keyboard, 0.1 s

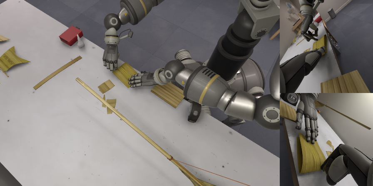R -104 703 515, -2 97 -22, -4 -22 -97, 0, tips 18 37 68, 16 32 101, 5 37 62, -9 33 56, -19 33 50. L 50 719 437, 4 100 -2, 92 -5 -38, 26, tips 46 -87 63, 22 -122 80, 4 -130 84, -15 -122 82, -34 -103 72. Camera 1466, 1 87 49, 100 -1 0

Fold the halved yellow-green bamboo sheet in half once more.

L> x15
